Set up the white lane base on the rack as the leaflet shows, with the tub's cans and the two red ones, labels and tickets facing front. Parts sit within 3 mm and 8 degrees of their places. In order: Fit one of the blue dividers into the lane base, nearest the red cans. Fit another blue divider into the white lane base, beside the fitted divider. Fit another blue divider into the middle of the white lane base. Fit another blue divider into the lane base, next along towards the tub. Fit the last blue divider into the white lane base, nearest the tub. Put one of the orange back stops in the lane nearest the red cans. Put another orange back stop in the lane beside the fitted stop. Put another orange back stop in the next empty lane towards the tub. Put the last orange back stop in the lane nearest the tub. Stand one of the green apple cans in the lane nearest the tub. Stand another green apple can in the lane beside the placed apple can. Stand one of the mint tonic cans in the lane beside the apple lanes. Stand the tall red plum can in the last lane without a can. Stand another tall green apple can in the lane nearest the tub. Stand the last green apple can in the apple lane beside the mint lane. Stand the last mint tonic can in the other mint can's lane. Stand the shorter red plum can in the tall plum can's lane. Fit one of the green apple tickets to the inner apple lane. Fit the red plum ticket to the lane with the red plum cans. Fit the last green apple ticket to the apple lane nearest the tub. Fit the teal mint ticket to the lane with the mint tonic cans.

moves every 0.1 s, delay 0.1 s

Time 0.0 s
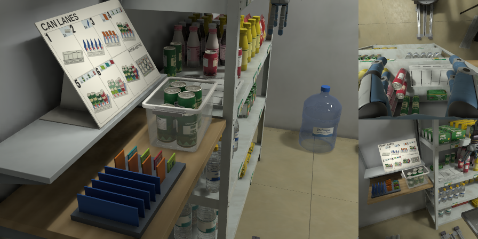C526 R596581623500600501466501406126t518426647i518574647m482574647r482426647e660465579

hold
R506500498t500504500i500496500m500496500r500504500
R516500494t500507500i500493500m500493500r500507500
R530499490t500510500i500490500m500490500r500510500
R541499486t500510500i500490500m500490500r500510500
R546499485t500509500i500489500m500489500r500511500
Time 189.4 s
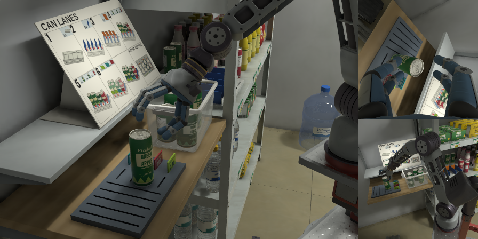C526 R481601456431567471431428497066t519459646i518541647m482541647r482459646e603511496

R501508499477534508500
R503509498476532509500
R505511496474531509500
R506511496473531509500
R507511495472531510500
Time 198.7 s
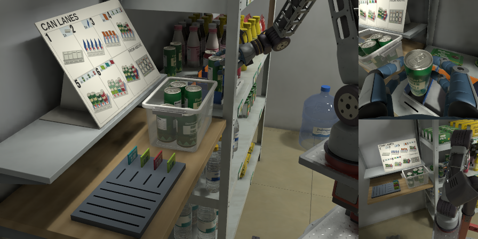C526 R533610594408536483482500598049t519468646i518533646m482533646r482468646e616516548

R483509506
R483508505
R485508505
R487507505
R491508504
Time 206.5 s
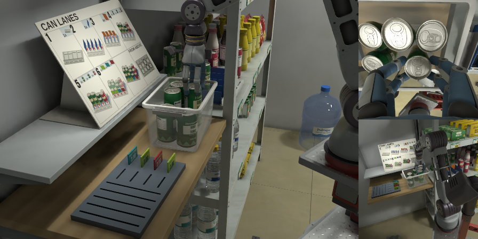C526 R511611541499600501527499596044t519470646i518530646m482523646r482476646e595514517

R500450500
R500448500
R499449500
R500450500
R500457500
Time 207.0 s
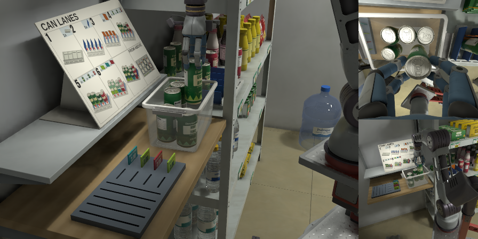C526 R511587541499600501527499596044t519470646i518530646m482523646r482476646e601512515

R500467500
R500481500
hold
hold
hold
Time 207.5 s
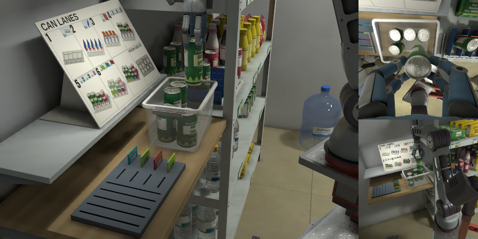C526 R511573541499600501527499596044t519470646i518530646m482523646r482476646e602511515

hold
R494497487
R488495472500499500500
R481495454499497500500
R478496446499496500500
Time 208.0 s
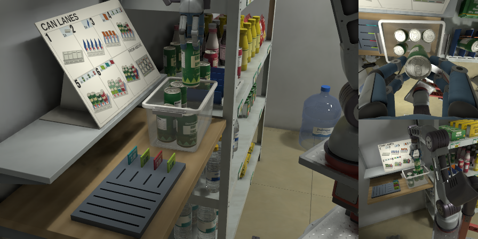C526 R507572532499600501525499597044t519470646i518530646m482523646r482476646e599512513

R476498439499496500500
R476499439499496501500
R476500439499496501500
R476502439499497501500
R477508439499497501500i501466487m501471488
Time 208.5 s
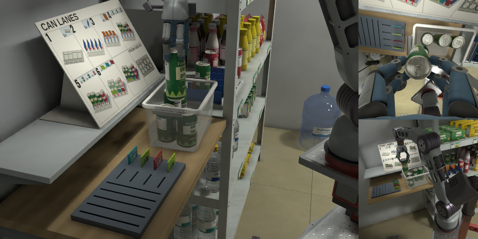C526 R495572504499600500519500598044t519470646i518530646m482523646r482476646e591515506

R477514441499496501500
R477524446499496500500
R477533450500496500500
R479540453500497500500
R480542454500497500500
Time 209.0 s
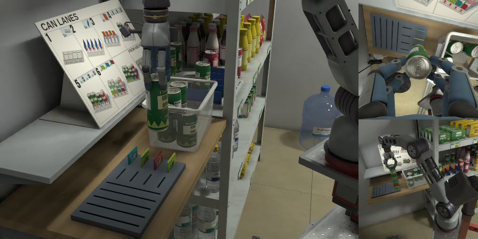C526 R483584477499600500513500599044t519470646i518530646m482523646r482476646e578523496

R480543456500497500500
R481542459500496500500
R487539470500497500500
R492534483500498500500
R497524494t499523492i501466487m501471488r501531487
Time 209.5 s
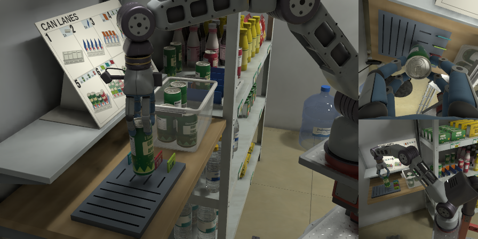C526 R474606457500600500507500600044t519470646i518530646m482523646r482476646e564535484

R499515498
hold
R500501500
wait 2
R500500500t499517495i501473491m501478492r501524491
Rt500506499i500491498m500492498r500508498
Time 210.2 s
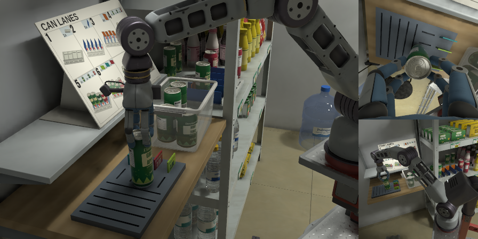C526 R474611457499600500507500600046t519469646i518531646m482524646r482476646e563536484

Rt500499500i500500501m500500501r500500501
Ri500501500m500501500r500499500
hold
R500501500t500500499i500500499m500500499r500500499
Rt500498500i500502500m500502500r500498500
Rt500493500i500506500m500509500r500491500
Rt499490501i500509500m500515500r500485500
Rt499494500i500506500r500488500
Rt499499500i500501500m500506500r500493500
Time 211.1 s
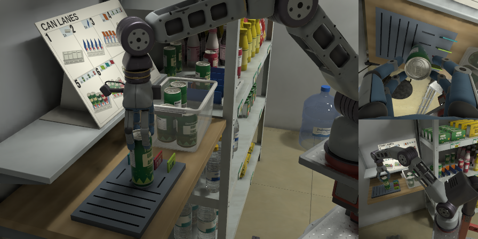C526 R474611457499600500507500600063t519460646i518539646m482535646r482465646e563536484

Rt500502500r500499500
R500498500m500499501
R500487500500500501500
R501475500500499504500t500498500i500502500m500502500r500498500
R505476501500495514500
R509487502499491525500m500502500
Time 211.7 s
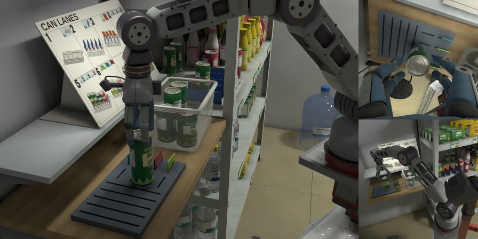C526 R474606457497600500507500600062t519461646i518539646m482539647r482461646e565534484

R514498503499488532500
R516505505498487535500
R518509506496486535500
R518510507494486533500
R516513507492486531500
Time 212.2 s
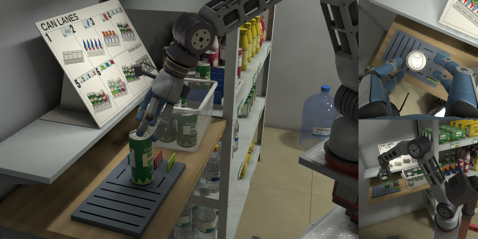C526 R479605458445583490484501599065t519459646i518541646m482541647r482460646e597513493

R514516508490487530500
R510519510490487529500
R507519510491487527500
R501516506493488522500
R496512502495489516500
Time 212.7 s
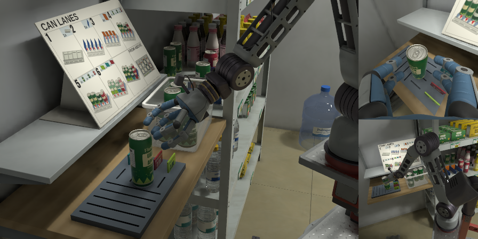C526 R484611461419549467463502593066t519459646i518541646m482541647r482459646e598513497

R494507499497493510500
hold
hold
hold
hold
R494502496
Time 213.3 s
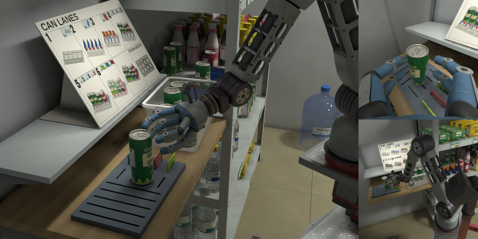C526 R483614461416534457454500589066t519459646i518541646m482541647r482459646e589516498

R488503493
R486504491
R487503493
R488503493
R488503494
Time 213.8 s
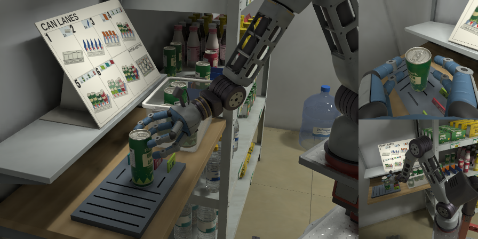C526 R477615458417534456454500589066t519459646i518541646m482541647r482459646e585518496

R493501496
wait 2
Rt500504500i500496500m500497500r500504500
Rt500505500i500495500m500495500r500505500
hold
Rt500505500i500495500m500495500r500505500
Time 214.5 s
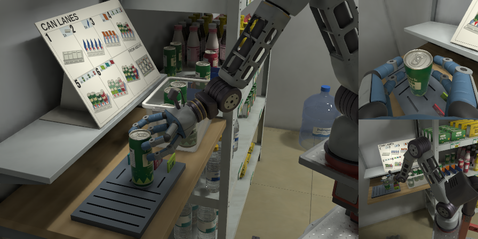C526 R475616457416534457454500589059t519463646i518537646m482538647r482463646e583520495

Rt500505500i500495500m500495500r500505500
Ri500495500m500495500
Rt500499500i500501500m500495500r500500501
Rt500508499i500487498m500487498r500512498
Rt500518496i500474493m500475493r500526493
Rt500526492i500464487m500465487r500536487
R500497500
R501490501i500466488
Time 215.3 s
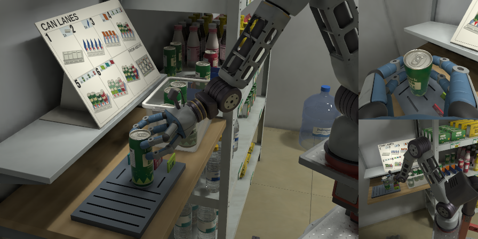C526 R475616457417534457454500589049t519467646i518533646m482532646r482467646e583520495

R502485502
R502483502
R502487501
hold
hold
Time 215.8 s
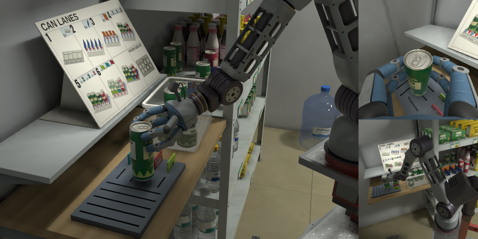C526 R475610457417534457454500589049t519468646i518533646m482532646r482468646e587517496

hold
hold
R512491505499498500500
R525483512498496499500
R540476521498494498500
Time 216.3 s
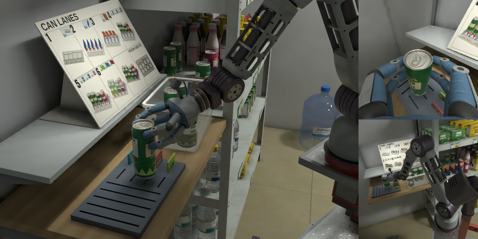C526 R480607459418534454452501587049t519468646i518533646m482532646r482468646e593515499

R548477526498492497500
R555479532498492498500
R555484535499492497500
R554489538499492497500
R552491542500492496500
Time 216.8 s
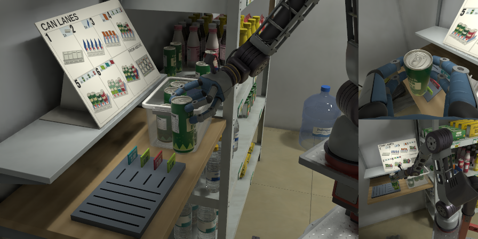C526 R506598474426536443441505580049t519468646i518533646m482532646r482468646e617507507

R549493546500493496500
R545493550501494497500
R540496554501495497500
R537498557
R534500559502499499500
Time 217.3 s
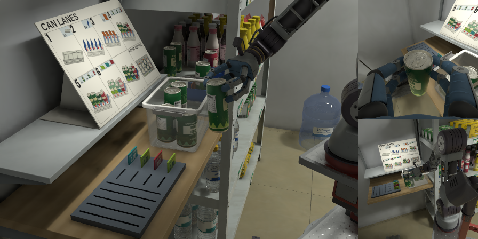C526 R529596499433540437434508575049t519468646i518533646m482532646r482468646e631506508

R533501559502501500500
R533504558502502501500
R534506558501503502500
R535507557501504502500
R536507557501505502500
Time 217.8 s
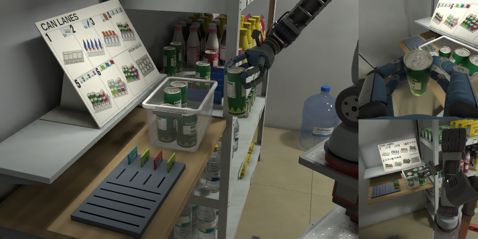C526 R545598525431540440436505577049t519468646i518533646m482532646r482468646e631506510

R535508557501505501500
R532509560501505501500
R527509562500505501500
R522508563500505501500
R513509565500504501500
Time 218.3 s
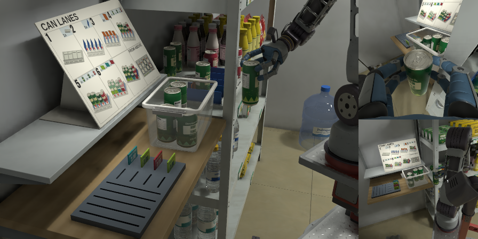C526 R562602557424538447444503583049t519468646i518533646m482532646r482468646e627509529

R504509567501504501500
R496510568501504501500
R490508566501504501500
R485508565500504501500
R482508560500504501500
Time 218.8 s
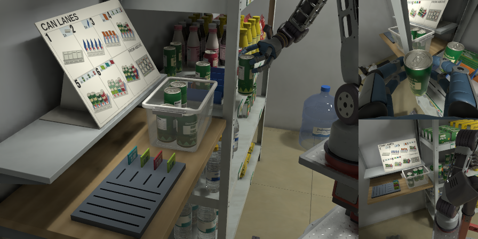C526 R560606590421537452449501586049t519468646i518533646m482532646r482468646e624518554

R481507549500504502500
R483505535
R490502519
hold
hold
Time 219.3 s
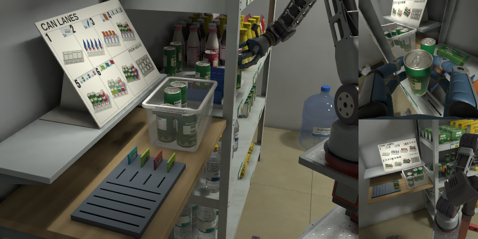C526 R554608605419536454451501587049t519468646i518533646m482532646r482468646e621524564

hold
R490501503
R481501506500501501500
R474502508
R474501509
R474502509500500500500
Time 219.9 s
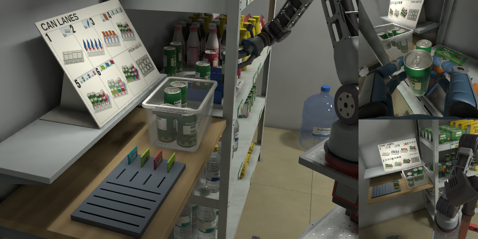C526 R548609607418536455452500588049t519468646i518533646m482532646r482468646e618526566

R475502509
R478505508
R480507507
R482509506
R483508506
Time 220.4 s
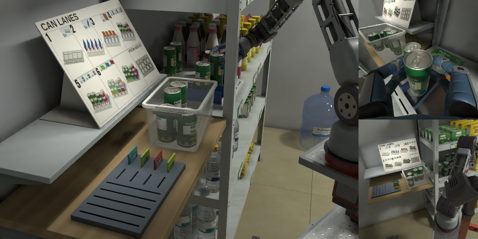C526 R535611612418536455452500588049t519468646i518533646m482532646r482468646e610531571

R485508505
R487507505
R490507503
R494507502
R498504501
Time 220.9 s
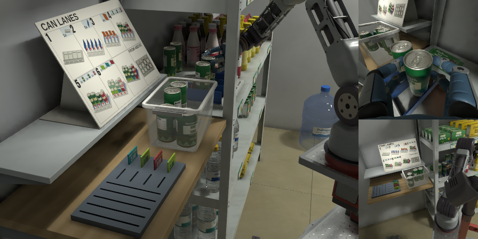C526 R528615614418536455452500588049t519468646i518533646m482532646r482468646e607535574

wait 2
R500502500t500512497i500482496m500482496r500518496
Rt499500500i500499500m500499500r500501500
Rt500499500i500501500m500501500r500499500
hold
Rt501500500i500501500m500501500
Ri500501500r500500499
Rt500497500i500504500m500504500r500497500
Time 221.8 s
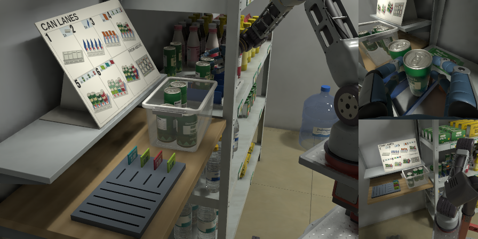C526 R528616614418535455452500588053t519465646i518535646m482534646r482465646e607535574

hold
Rt499497500i500502500m500503500
Ri500501500
R504499503
R511497506
R519494511
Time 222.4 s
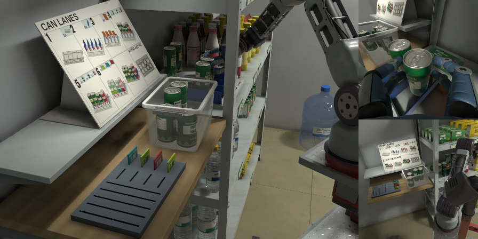C526 R529616615418536455452500588060t518462646i518538646m482538646r482463646e608535575

R525490513501501500500
R527490508503508498500t500497500i500503500m500503500r500497500
R523493496506519497500
R518497485508527495500
R515500478509530494500
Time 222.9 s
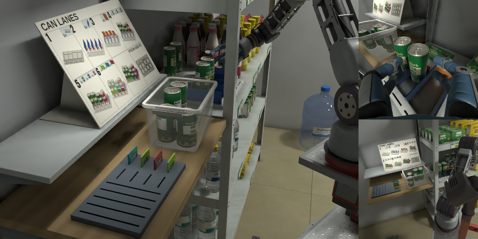C526 R540613618413540472468496595065t518459646i518540646m482540646r482460646e616525564

R513499474509530493500
R510498472509530492500
R511496471509530491500
R514495470508530489500
R521492468505528486500
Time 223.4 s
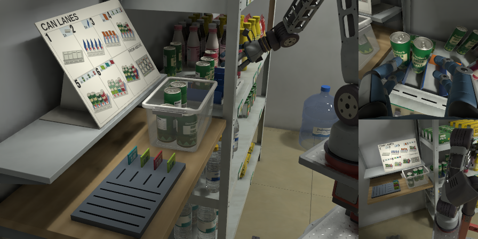C526 R545612607415550520513483598066t518459646i518541646m482541646r482460646e622511537

R527488467503527482500
R531483464501525480500
R533481458500523478500
R529481451498520480500
R519485444495517484500
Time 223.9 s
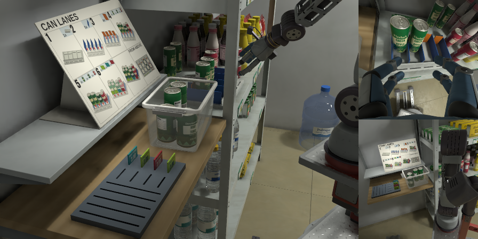C526 R560607591450568554547469583066t518459646i518541646m482541646r482460646e639506501

R505491439491514490500
R490495438488511495500
R477496440486509499500
R467496443484507501500
R459496449483507501500
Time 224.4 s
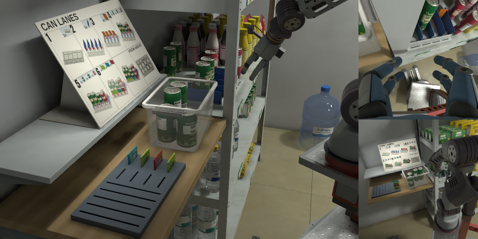C526 R560602558475583550562474574066t518459646i518541646m482541646r482460646e655508500

R451496455482507501500
R444495461482508501500
R440495467483508501500
R437496472483507501500
R435497475483507502500
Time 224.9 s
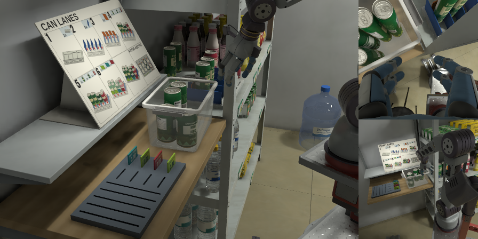C526 R536600537479594527571496570066t518459646i518541646m482541646r482460646e632506506

R434497477483507502500
R434499479484508502500
R434503481483508502500
R435507481483508502500
R443510485484507502500
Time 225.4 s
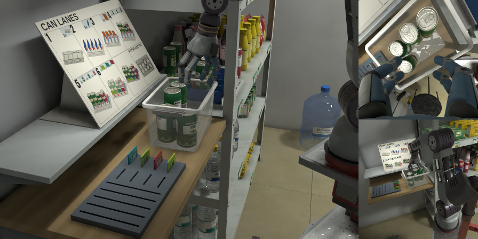C526 R505600524479598501580516558066t518459646i518541646m482541646r482460646e603510511

R456511489487506502500
R471509495491504501500
R485505499496502501500
R495502501
hold
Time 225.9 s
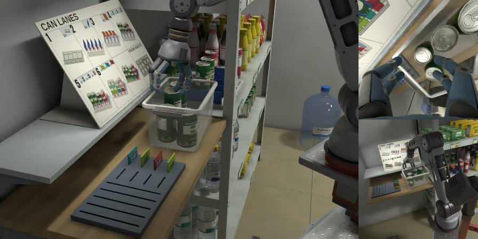C526 R489604520478597487583525549066t518459646i518541646m482541646r482460646e591515513

hold
hold
R500509500
R500518500
R500525500
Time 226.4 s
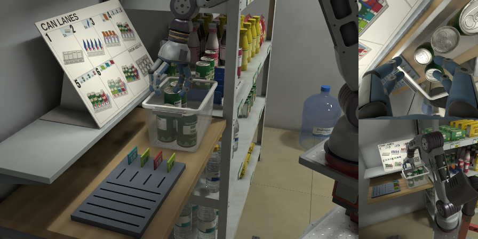C526 R489606520477597487583526549066t518459646i518541646m482541646r482460646e591515513

R500524500
R500522500
R500519500
R500516500
R500515500
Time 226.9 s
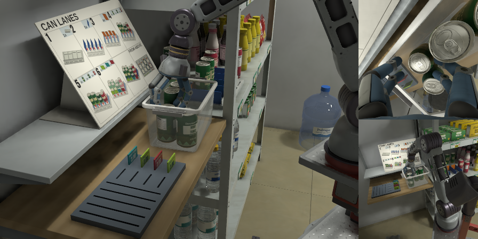C526 R489617520477597487583526549066t518459646i518541646m482541646r482460646e588517514

R500514500
R500515500
R500515500
R500514500
R500509500i500501500
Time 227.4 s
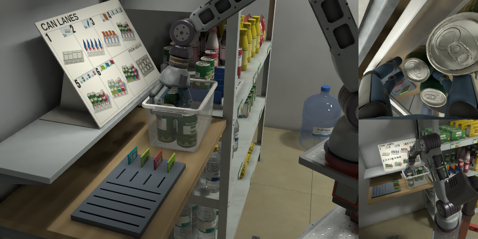C526 R489625520477597487583526549066t518459646i518541646m482540646r482460646e584519514

Ri500501501
hold
Rt500502500i500498500m500498500r500502500
Rt500505500i500495499m500495500r500505500
hold
Rt500500501i500495500m500495500r500505500
